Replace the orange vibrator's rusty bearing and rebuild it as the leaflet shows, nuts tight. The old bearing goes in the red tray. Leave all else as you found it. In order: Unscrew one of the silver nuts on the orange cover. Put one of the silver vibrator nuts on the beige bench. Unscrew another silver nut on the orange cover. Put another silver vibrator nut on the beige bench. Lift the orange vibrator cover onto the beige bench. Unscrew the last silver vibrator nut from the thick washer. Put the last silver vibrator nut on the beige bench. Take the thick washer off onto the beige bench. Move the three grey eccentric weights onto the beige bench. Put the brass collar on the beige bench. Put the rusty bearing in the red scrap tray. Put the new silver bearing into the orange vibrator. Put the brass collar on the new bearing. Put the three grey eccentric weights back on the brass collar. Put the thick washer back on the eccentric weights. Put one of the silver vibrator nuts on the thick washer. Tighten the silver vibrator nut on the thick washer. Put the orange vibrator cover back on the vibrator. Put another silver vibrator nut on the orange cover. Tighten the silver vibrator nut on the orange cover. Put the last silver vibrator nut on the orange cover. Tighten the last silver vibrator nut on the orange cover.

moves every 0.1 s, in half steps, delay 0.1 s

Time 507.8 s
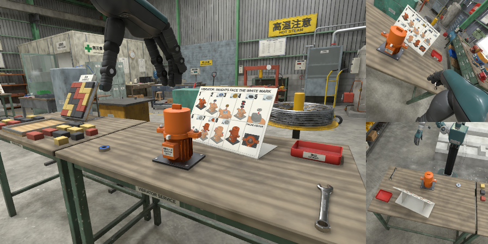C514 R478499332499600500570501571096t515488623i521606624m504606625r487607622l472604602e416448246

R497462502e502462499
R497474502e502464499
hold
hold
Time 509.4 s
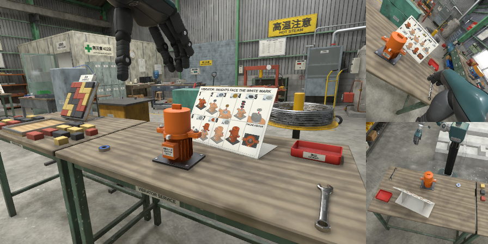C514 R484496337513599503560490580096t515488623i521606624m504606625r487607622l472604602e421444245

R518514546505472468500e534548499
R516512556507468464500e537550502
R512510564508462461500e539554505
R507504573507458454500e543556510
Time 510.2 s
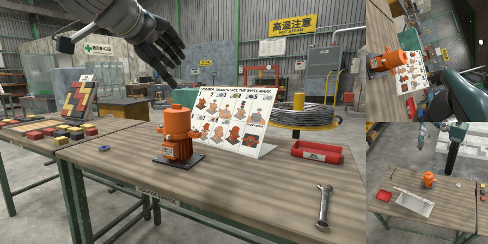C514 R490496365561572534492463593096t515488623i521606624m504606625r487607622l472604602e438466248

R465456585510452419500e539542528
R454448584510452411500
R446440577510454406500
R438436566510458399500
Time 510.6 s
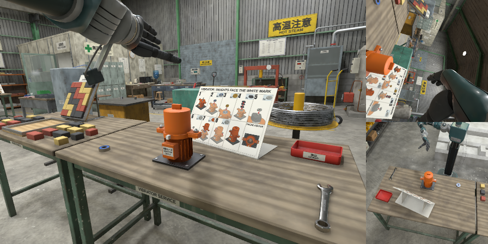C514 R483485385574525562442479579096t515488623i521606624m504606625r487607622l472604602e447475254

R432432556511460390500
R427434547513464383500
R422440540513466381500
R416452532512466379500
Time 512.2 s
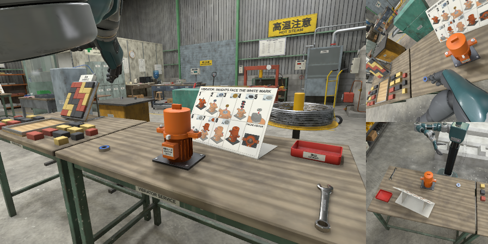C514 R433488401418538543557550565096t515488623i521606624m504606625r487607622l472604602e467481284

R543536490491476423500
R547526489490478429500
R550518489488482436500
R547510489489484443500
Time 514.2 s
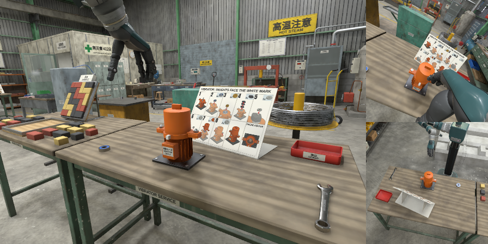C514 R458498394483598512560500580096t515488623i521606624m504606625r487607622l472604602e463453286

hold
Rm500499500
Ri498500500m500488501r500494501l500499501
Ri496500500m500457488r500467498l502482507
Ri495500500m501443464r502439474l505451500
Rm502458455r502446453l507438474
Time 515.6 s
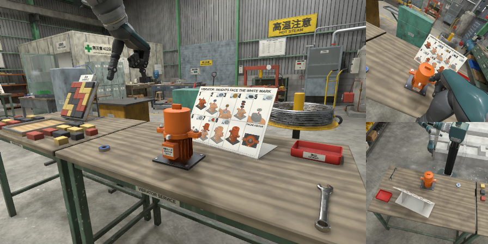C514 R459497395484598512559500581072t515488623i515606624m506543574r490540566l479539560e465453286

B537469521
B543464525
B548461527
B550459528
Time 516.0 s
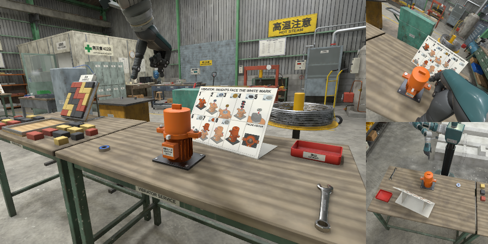C514 R475498402483598511555500584072t515488623i515606624m506543574r490540566l479539560e486453295

B550459528
B547461527
B542465525
B536470521
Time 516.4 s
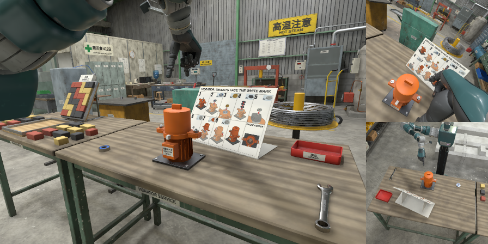C514 R496498416482598510548500588072t515488623i515606624m506543574r490540566l479539560e516453310

B528476516
R493498499 B518484511
B508493505
hold
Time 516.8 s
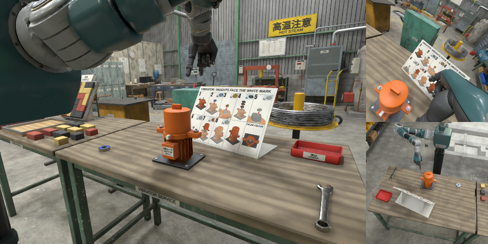C514 R508498425481598509543500590072t515488623i515606624m506543574r490540566l479539560e534452320

hold
hold
hold
hold
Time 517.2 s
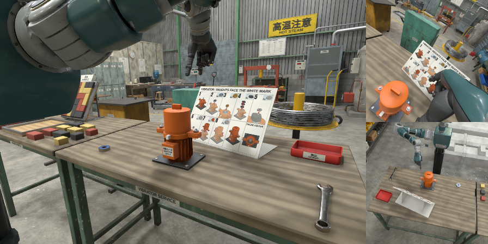C514 R507497425482598509543500590072t515488623i515606624m506543574r490540566l479539560e534452320

hold
hold
hold
E495500
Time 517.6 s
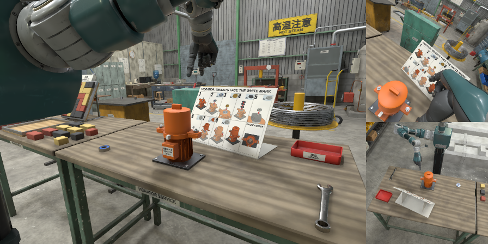C514 R508498425481598509543500590072t515488623i515606624m506543574r490540566l479539560e534453320

E476501
E453501
R497500499 E440501
E449501
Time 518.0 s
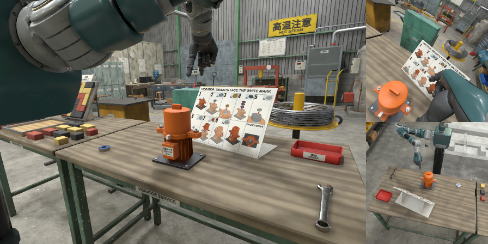C514 R508498425481598509543500590072t515488623i515606624m506543574r490540566l479539560e534453320

hold
hold
hold
hold
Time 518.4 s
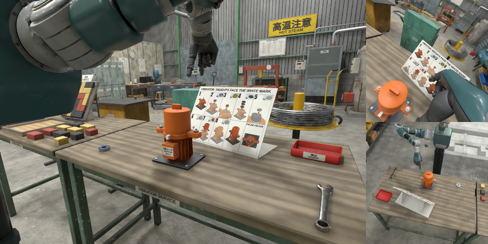C514 R508498425481598509543500590072t515488623i515606624m506543574r490540566l479539560e534453320

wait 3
R497502500t500506502i500495502
R497506500t500511502i500489502
R499512498t500511501i500489501
R499518498t500510499i500488496
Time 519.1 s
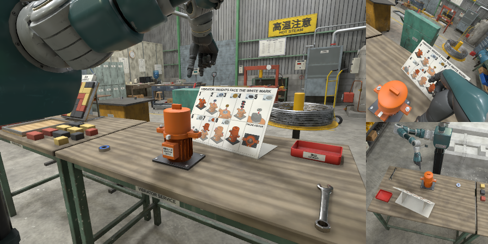C514 R508499425481598509543500590063t515493625i515600626m506543574r490540566l479539560e534453320

R500526497t500508495i500490491
R500532497t500510490i500488484
R502540499t501512483i501489486
R502546499t500510487i501490492
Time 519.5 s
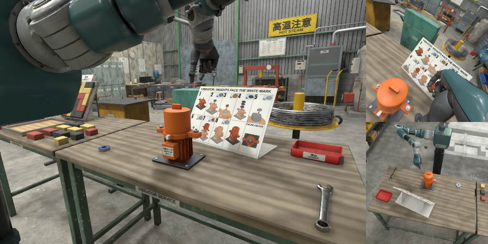C514 R509504425481598509543500590040t516507620i515582616m506543574r490540566l479539560e535455320

R503550497t500511492i501490498
R505552496t501510498i501495500
R505554496t501505499i501496500e503516497
R503554497i500498500
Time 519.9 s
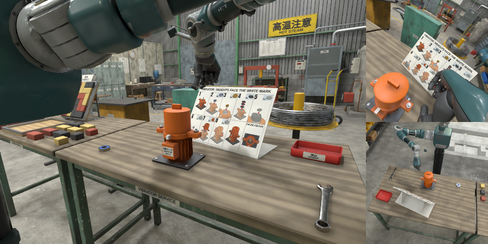C514 R510514425481598509543500590020t516522607i517570608m506543574r490540566l479539560e536459320

R503554497
R505554496t500502500
R505550496t500501499i501498499
R503548497t500504499i501495498m500500498r500500498l500501498e504528502
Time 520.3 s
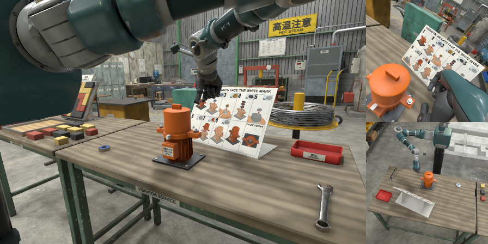C514 R511526424481598509543500590017t517524606i517568608m506543574r490540566l479539560e537463320

R503542497t500501500i500499500m500501500r500500499l500501500e504528499
R502536499i499502501m500500501r500500501
R502528499m500500501r500500501l500500501
R500522497
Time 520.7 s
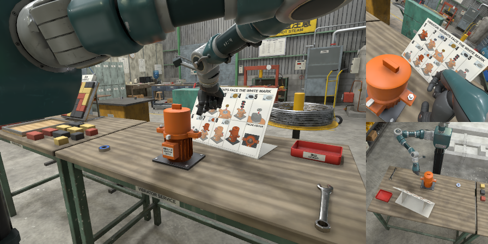C514 R513535424481598509543500590014t517526606i517567608m506544574r490540566l479540559e538468321

R499514498
R497508500
R497504500
hold
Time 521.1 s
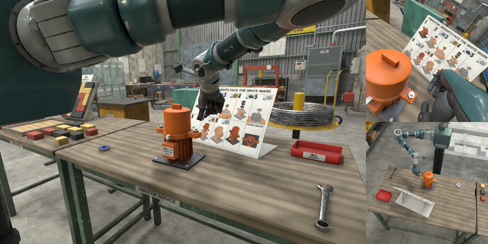C514 R513539424481598509543500590015t517526606i517568608m506544574r490540566l479539560e538469321

hold
R497498500
hold
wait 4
R491508505500506500500
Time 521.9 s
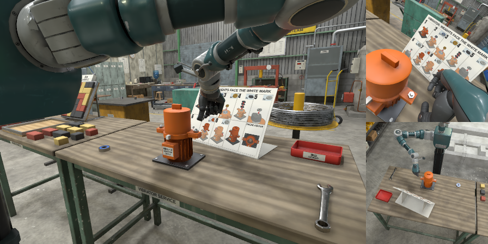C514 R513539424481598509543500590015t517526606i517568608m506544574r490540566l479539560e538469321

R485520510500512500500
R475532517500518500500
R469540522500522497500
R464544523500526497500
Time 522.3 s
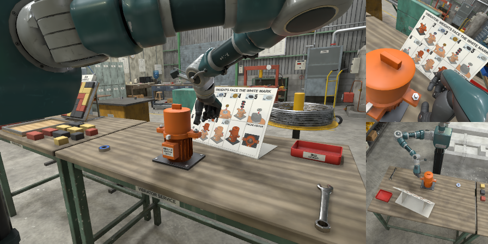C514 R510544426482598511551500586015t517526606i517568608m506544574r490540566l479539560e539470326

R466544522500526500500
R472534519500520500500
R481524514500514500500
R499512517500508500500
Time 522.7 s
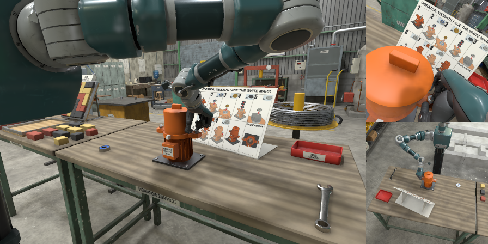C514 R504553431484598513565500576015t517526606i517568608m506544574r490540566l479539560e539475340

R516506518
R534506497e503492476
R542504469t500500501
R515504447t497500501
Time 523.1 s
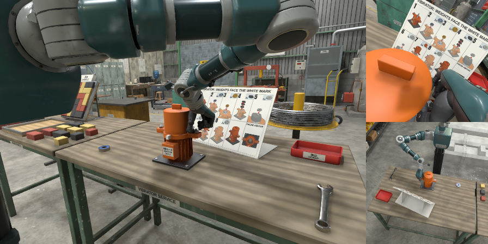C514 R508553433484598514566500575016t523525606i517568608m506544574r490540566l479539560e539475342

R484504442t494501500
R461504476t493501500
R448504519500498500500
R470506545498492501500i501491498
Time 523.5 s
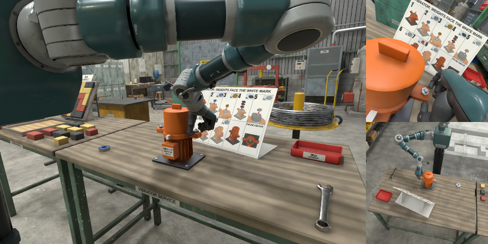C514 R506553426485598514567499574019t517526607i516576609m506544574r490540566l479539560e540476335

R511502546498490501500t501500500i501491498
R542502514t501500500e500492484
R554502482502498499500t502506498i500501500m500500503e503490449
R529504461500496497500t499509496m500500501
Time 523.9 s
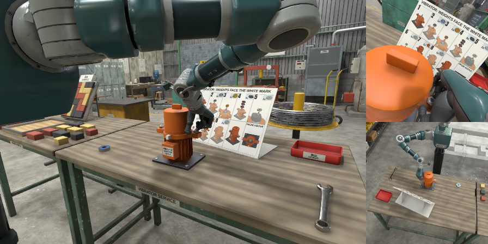C514 R506553431483598513563501578021t520518609i517566607m506543574r490540566l479539560e539475340

R490504455502492499500t497510495
R454502484500492500500
R442502516t499500500
R466502540498494501500t500498502i501492499
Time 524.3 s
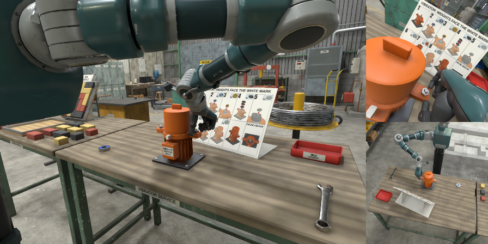C514 R505553427484598513560499580015t517529605i516575609m506543575r490540566l479539560e540476333

R508500546498490501500i501491499
R541504517
R551504479500496500500i500500499
R523504451500496500500i500502500e501498441
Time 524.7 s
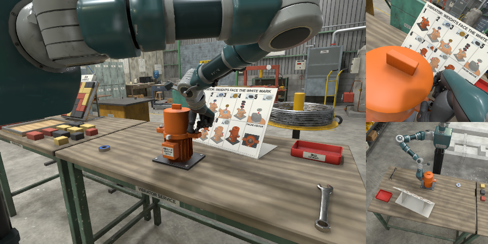C514 R507553433482598512556500583014t522525607i517566608m506543575r490540566l479539560e539475340

R494504444500492497500t495502499e501498449
R461504476t494501499
R445502513t497500500
R465502542498492501500t499500500i501492498
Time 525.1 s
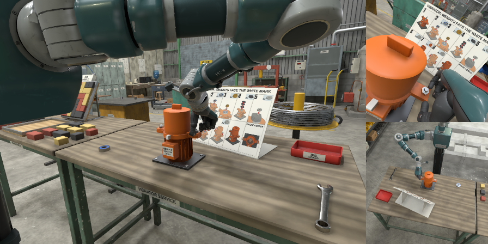C514 R506553426483598512554499584018t517526606i516575609m506543575r490540566l479539560e539475332

R503502548498490501500i501491498
R537502521500492500500
R555500489i500500501
R536500463500496500500t498508497i500502500
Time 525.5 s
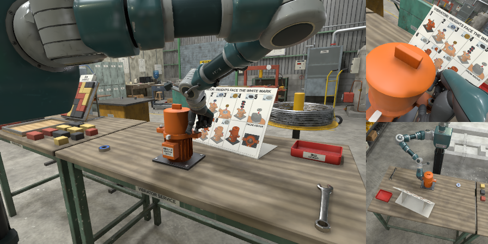C514 R506553431482598510549500587021t521519609i517566607m506543574r490540566l479539560e539474338

R499500453500492500500t496510496e500510439
R459500477t497508497i500501500e500520482
R440500507500496500500t499501500e501512528
R454500524500492500500t500498501i501494499
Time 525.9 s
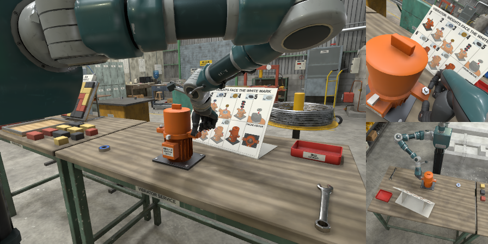C514 R506553426482598510546499589015t517529605i516575609m506543575r490540566l479539560e539476329

R486502523499490498500i501491498
R514502509i501491498
R524502495
R519502491i500498499
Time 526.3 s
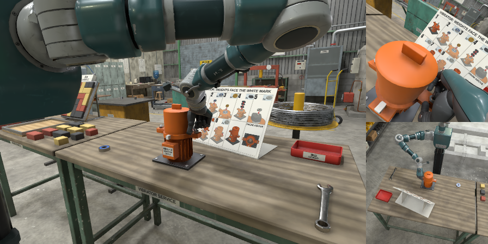C514 R504553430482598509542500591013t517526606i517566607m506543574r490540566l479539560e539475335

Ri500502501
R497500500500498500500t500499501i500503501
R497500500
Rt500498501
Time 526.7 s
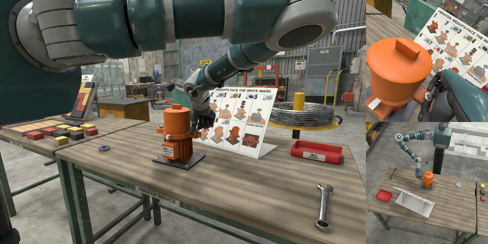C514 R506553429482598509541500591014t517527606i518567608m506543575r490540566l479539560e539475333

R497502500500502500500t499498501
R497500500500508500500
R497498497500516500500
R497498497500520500500
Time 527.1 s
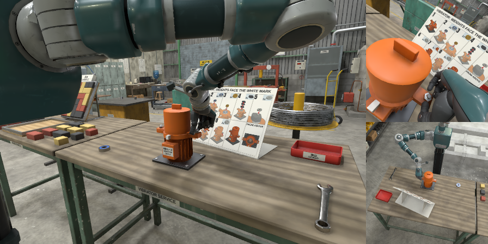C514 R506553429482598509545500589015t517526606i518568608m506543575r490540566l479539560e539475333

R496498498501518502500
R497498500501510502500t500499501
R497498500500504500500
hold
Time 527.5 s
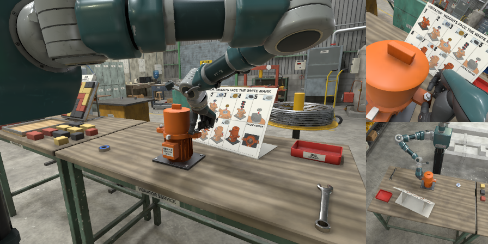C514 R506553429482598511554500584016t517525607i518568608m506543575r490540566l479539560e540477334

Rt500503500i500497500
Rt500505500i500495500
Ri500495500
Rt501503499i501495499
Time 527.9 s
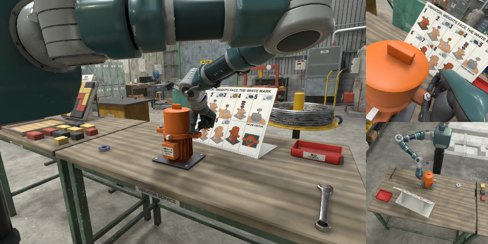C514 R506553429482598511554500584011t517528607i518565608m506543575r490540566l479539560e540477334

Rt501502499i501495499
Ri500495500
Rt499497500i500495501
Rt500505497i501495497m500500498r500500499l500500499
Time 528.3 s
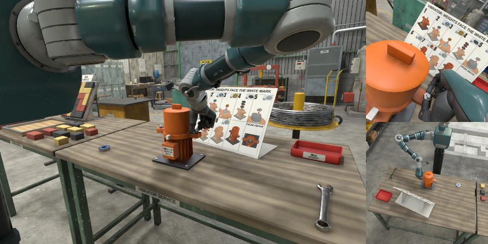C514 R506553429482598511554500584007t518530607i518560608m506543575r490540566l479539560e540477334

R496500498t501513494i502490493m500500497r500500497l500500497
Rt502518492i503486490m500500497
R496500498502498499500t502516492m500500497r500500497l501501497
R497500500500486500500t502517491i504482489m500500497r500500497
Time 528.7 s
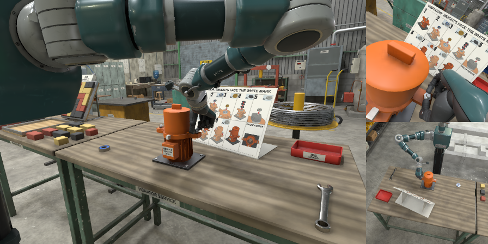C514 R506553429482598511554500584005t517532606i519560608m506543571r490540563l479540557e540477334

R496500501500470500500m500500497r500500497l501501498
R497500503499464498500m500500497r500500497l500500498
R497502500500464500500
R497502500500464500500m500500497r500501497l500500498
